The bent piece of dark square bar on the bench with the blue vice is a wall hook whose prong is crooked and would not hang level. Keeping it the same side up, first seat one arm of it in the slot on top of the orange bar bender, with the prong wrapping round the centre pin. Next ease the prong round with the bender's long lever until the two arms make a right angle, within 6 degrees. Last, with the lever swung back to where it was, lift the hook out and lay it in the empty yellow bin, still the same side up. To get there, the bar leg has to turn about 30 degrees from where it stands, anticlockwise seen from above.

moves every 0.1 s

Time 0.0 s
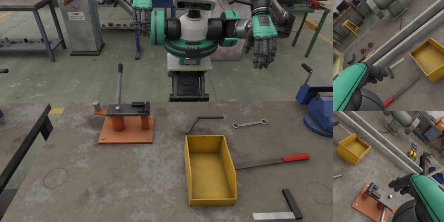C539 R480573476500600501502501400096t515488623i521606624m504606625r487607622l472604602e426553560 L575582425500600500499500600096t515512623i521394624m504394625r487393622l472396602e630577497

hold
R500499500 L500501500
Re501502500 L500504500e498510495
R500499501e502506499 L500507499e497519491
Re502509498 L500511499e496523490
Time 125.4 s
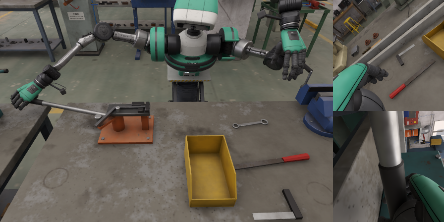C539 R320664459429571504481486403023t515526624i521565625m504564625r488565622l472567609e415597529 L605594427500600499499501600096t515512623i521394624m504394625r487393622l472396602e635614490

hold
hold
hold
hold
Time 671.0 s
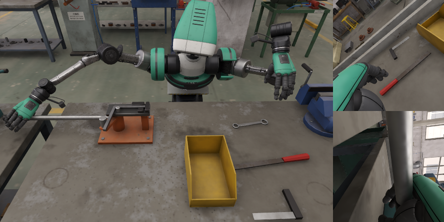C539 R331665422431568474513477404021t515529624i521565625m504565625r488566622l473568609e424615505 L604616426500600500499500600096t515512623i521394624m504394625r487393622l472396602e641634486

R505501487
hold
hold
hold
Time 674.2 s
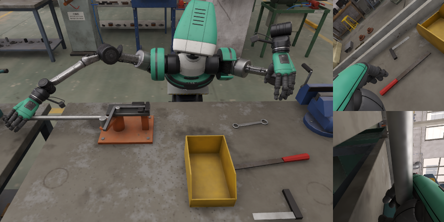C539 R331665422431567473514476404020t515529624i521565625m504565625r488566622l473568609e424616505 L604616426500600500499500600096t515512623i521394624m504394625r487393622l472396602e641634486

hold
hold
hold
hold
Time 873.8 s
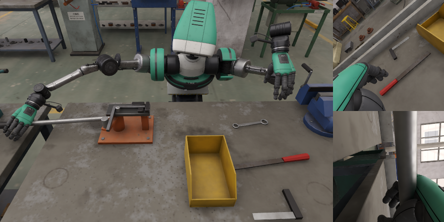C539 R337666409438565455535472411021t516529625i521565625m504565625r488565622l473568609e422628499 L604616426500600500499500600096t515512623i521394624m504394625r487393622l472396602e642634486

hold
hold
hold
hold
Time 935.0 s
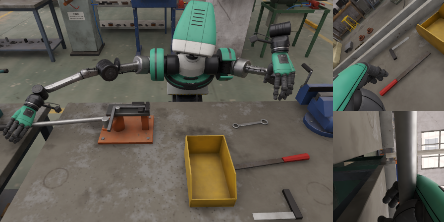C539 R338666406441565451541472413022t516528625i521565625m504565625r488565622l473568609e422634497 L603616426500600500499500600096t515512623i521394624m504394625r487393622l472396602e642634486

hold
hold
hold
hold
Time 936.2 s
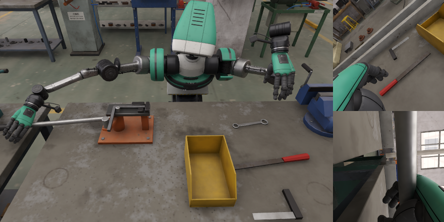C539 R338666406441564451541472413021t516528625i521565625m504565625r488565622l473568609e422634497 L603616426500600500499500600096t515512623i521394624m504394625r487393622l472396602e642634486

hold
hold
hold
hold
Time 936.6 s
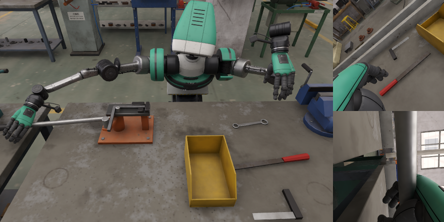C539 R338666406441564451541472413021t516529624i521565625m504565625r488565622l473568609e422634497 L603616426500600500499500600096t515512623i521394624m504394625r487393622l472396602e642634486

hold
R512498479504505504500t500512498
hold
hold
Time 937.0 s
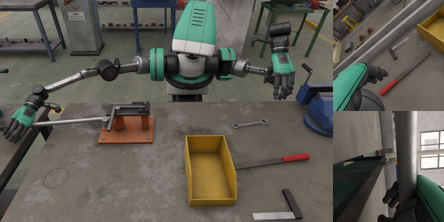C539 R338666406441564451542472413021t516529624i521565625m504565625r488565622l473568609e422634497 L603616426500600500499500600096t515512623i521394624m504394625r487393622l472396602e642634486

hold
hold
Rt500511499
hold
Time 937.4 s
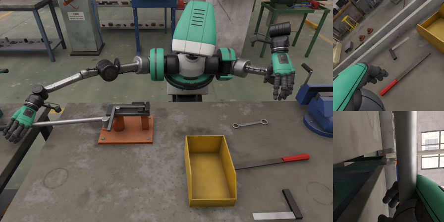C539 R338666406441565451542472413021t516529624i521565625m504565625r488565622l473568609e422634497 L603616426500600500499500600096t515512623i521394624m504394625r487393622l472396602e642634486

hold
hold
hold
hold
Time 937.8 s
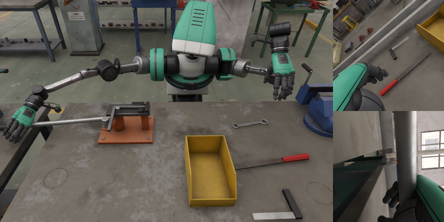C539 R338666406441565451541472413022t515528625i521565625m504565625r488565622l473568609e422634497 L603616426500600500499500600096t515512623i521394624m504394625r487393622l472396602e642634486

Rt501513498
hold
hold
hold
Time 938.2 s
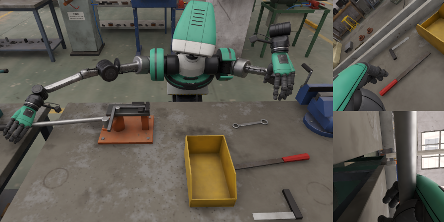C539 R338666406441565451541473413022t516528625i521565625m504565625r488565622l473568609e422634497 L603616426500600500499500600096t515512623i521394624m504394625r487393622l472396602e642634486

hold
hold
hold
hold
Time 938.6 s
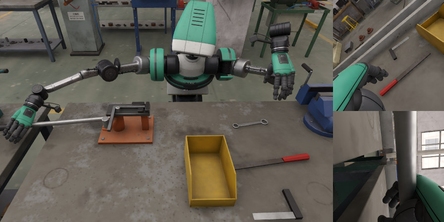C539 R338666406441565451541473413022t516528625i521565625m504565625r488565622l473568609e422634497 L603616426500600500499500600096t515512623i521394624m504394625r487393622l472396602e642634486

hold
R512497479t501513498
hold
hold
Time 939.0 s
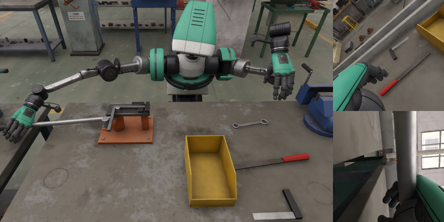C539 R338666406441565451541473413021t516529625i521565625m504565625r488565622l473568609e422634497 L603616426500600500499500600096t515512623i521394624m504394625r487393622l472396602e642634486

hold
hold
hold
hold
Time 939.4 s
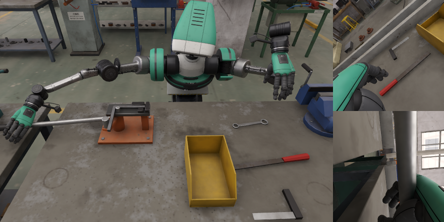C539 R338666406441565451542473413021t516529625i521565625m504565625r488565622l473568609e422634497 L603616426500600500499500600096t515512623i521394624m504394625r487393622l472396602e642634486

hold
hold
Rt501512497
hold
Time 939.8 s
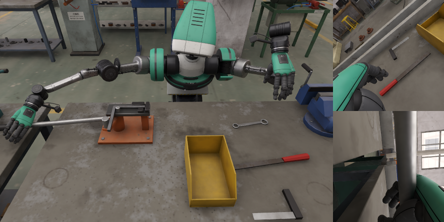C539 R338666406441565451541473413021t516529625i521565625m504565625r488565622l473568609e422634497 L603616426500600500499500600096t515512623i521394624m504394625r487393622l472396602e642634486

hold
Rt500509499
hold
hold
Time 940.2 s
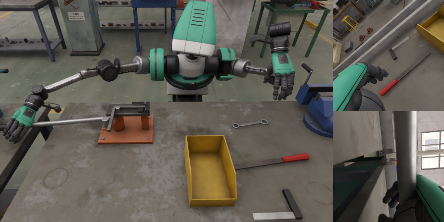C539 R338666405441565451542473413020t516530624i521565625m504565625r488565622l473568609e422634497 L603616426500600500499500600096t515512623i521394624m504394625r487393622l472396602e642634486

Rt500509499
hold
hold
hold
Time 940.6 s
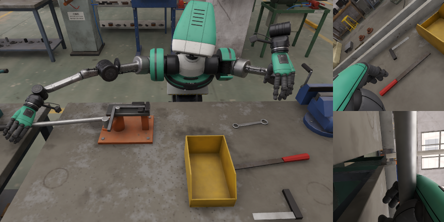C539 R338666405441565451542473413021t515529624i521565625m504565625r488565622l473568609e422634497 L603616426500600500499500600096t515512623i521394624m504394625r487393622l472396602e642634486

hold
hold
hold
hold
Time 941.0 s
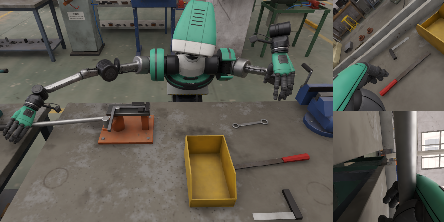C539 R338666405441565451542473413021t515529624i521565625m504565625r488565622l473568609e422634497 L603616426500600500499500600096t515512623i521394624m504394625r487393622l472396602e642634486

hold
hold
hold
hold
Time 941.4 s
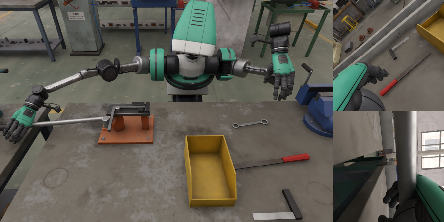C539 R338666405441565451542473413021t515529624i521565625m504565625r488565622l473568609e422634497 L603616426500600500499500600096t515512623i521394624m504394625r487393622l472396602e642634486

hold
Rt501510499
hold
hold
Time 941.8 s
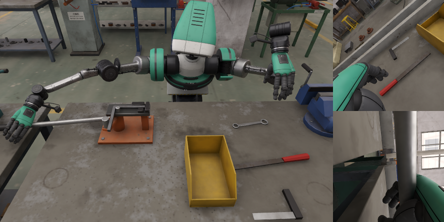C539 R338666405441565451542473413022t515528624i521565625m504565625r488565622l473568609e422634497 L603616426500600500499500600096t515512623i521394624m504394625r487393622l472396602e642634486

hold
hold
Rt501512499
hold
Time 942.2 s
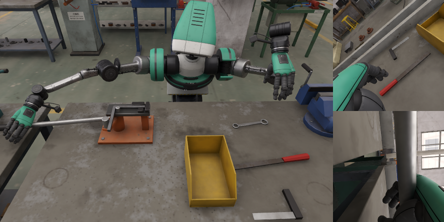C539 R338666405441565451542473413022t515528625i521565625m504565625r488565622l473568609e422634497 L603616426500600500499500600096t515512623i521394624m504394625r487393622l472396602e642634486

Rt501512498
R512497479
hold
hold
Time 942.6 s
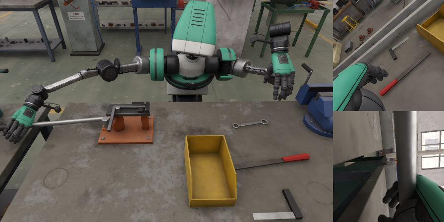C539 R338666405441565451542473413020t516530624i521565625m504565625r488565622l473568609e422634497 L603616426500600500499500600096t515512623i521394624m504394625r487393622l472396602e642634486

hold
hold
hold
hold
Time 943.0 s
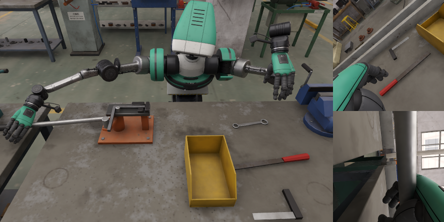C539 R338666405441565451542473413020t516530624i521565625m504565625r488565622l473568609e422634497 L603616426500600500499500600096t515512623i521394624m504394625r487393622l472396602e642634486

hold
hold
Rt500509499
hold
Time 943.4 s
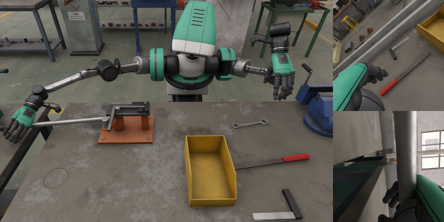C539 R338666405441565451542473413020t516530624i521565625m504565625r488565622l473568609e422634497 L603616426500600500499500600096t515512623i521394624m504394625r487393622l472396602e642634486

hold
hold
hold
hold
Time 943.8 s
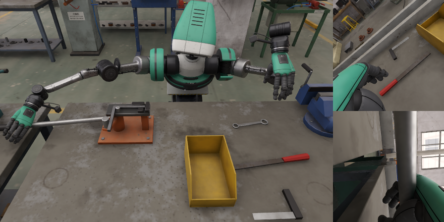C539 R338666405441565451542473413021t515529625i521565625m504565625r488565622l473568609e422634497 L603616426500600500499500600096t515512623i521394624m504394625r487393622l472396602e642634486

hold
hold
hold
R512497479504504505500
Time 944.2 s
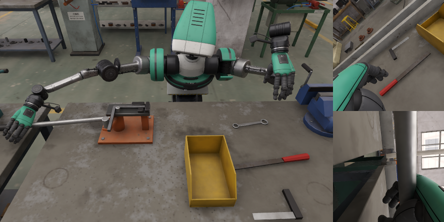C539 R338666405441565451542473413021t515529625i521565625m504565625r488565622l473568609e422634497 L603616426500600500499500600096t515512623i521394624m504394625r487393622l472396602e642634486

hold
hold
R511497479503506504500
hold
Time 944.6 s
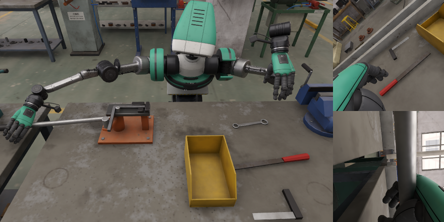C539 R339666405442565451543473414021t515529625i521565625m504565625r488565622l473568609e422635497 L603616426500600500499500600096t515512623i521394624m504394625r487393622l472396602e642634486

hold
hold
hold
hold
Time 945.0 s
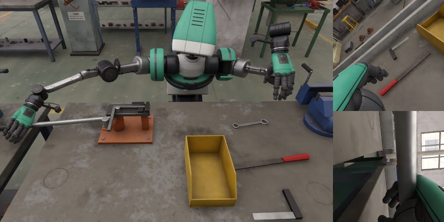C539 R338666405442565451542472414021t515529625i521565625m504565625r488565622l473568609e422635497 L603616426500600500499500600096t515512623i521394624m504394625r487393622l472396602e642634486

hold
hold
hold
hold
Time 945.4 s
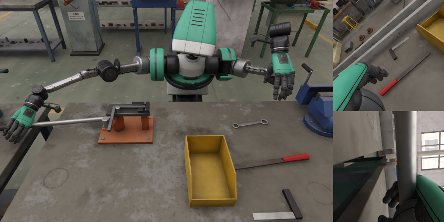C539 R338666405441565451542472414021t515529625i521565625m504565625r488565622l473568609e422635497 L603616426500600500499500600096t515512623i521394624m504394625r487393622l472396602e642634486

hold
hold
hold
hold
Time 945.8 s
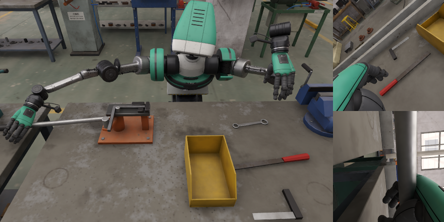C539 R338666405441564451542472414021t515529625i521565625m504565625r488565622l473568609e422635497 L603616426500600500499500600096t515512623i521394624m504394625r487393622l472396602e642634486

hold
hold
R512497479504505504500
hold
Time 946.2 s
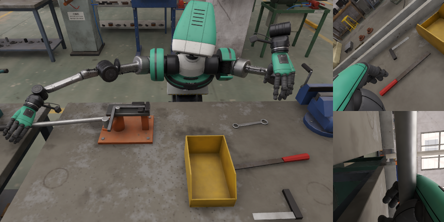C539 R338666405441564451542472414021t515529625i521565625m504565625r488565622l473568609e422635497 L603616426500600500499500600096t515512623i521394624m504394625r487393622l472396602e642634486

hold
hold
hold
hold
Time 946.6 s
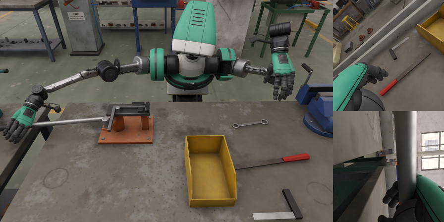C539 R339666405442565451542472414021t515529625i521565625m504565625r488565622l473568609e422635497 L603616426500600500499500600096t515512623i521394624m504394625r487393622l472396602e642634486

hold
hold
hold
hold
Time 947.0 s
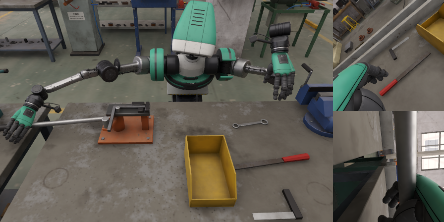C539 R339666405442565451542473414021t515529625i521565625m504565625r488565622l473568609e422635497 L603616426500600500499500600096t515512623i521394624m504394625r487393622l472396602e642634486

hold
hold
hold
R510497484504507505500
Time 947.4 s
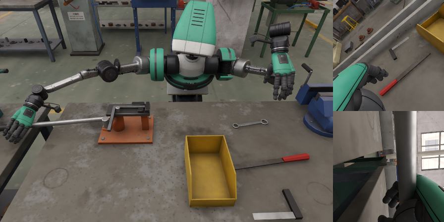C539 R339666405442565451542473414021t515529625i521565625m504565625r488565622l473568609e422635497 L603616426500600500499500600096t515512623i521394624m504394625r487393622l472396602e642634486

R509497489504508505500
R508497494504509504500
R506497498503509504500
R504497501502509504500
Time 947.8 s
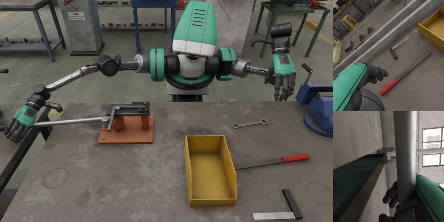C539 R339666406440565454539474412019t515531624i521565625m504565625r488565622l473568609e423627499 L604616426500600500499500600096t515512623i521394624m504394625r487393622l472396602e642634486

R502497503502508504500t501506499
R501498502502506503500t500503499
R499498501t500501499
R499499501t500499500
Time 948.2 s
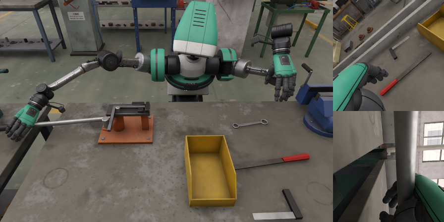C539 R340665408435564459534476409014t516536623i521565625m504565625r488565622l473568609e424621500 L604617425500600500499500600096t515512623i521394624m504394625r487393622l472396602e642634486

R499499501t499498500 L500500500
Rt499497501
R500500501501502500500t499500501i500498500m500497500r500497500l500497500
R501498504501505499500i500496500m500495500r500495500l500495500
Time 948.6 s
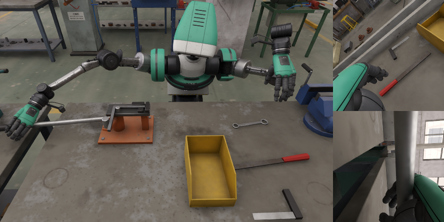C539 R339665408434564460532477408017t515533624i521565625m504565625r488565622l473568609e425620501 L604617425500600500499500600096t515512623i521394624m504394625r487393622l472396602e642634486

R501496508502509498500t500501500m500495500l500495500
R500495514503513497500i499500500m500499500
R499495520503515497500t501505498i500498499m500499499
R495496532503514498500t501500500i500498500m500499500
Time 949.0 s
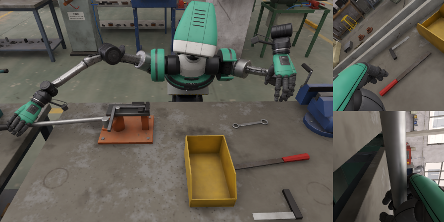C539 R339664413431567473518479404012t515535624i521562625m504561625r487561622l473562609e429611502 L604617425500600500499500600096t515512623i521394624m504394625r487393622l472396602e642634486

R490498543503513498500t501502500i500499500r500498499
R489499550502512498500t501507498i500496499m500497499r500497499
R491500550502512498500t501515495i499493498m500495498r500497499
R495501550504513498500t499496501i500500501m500501500r500499500
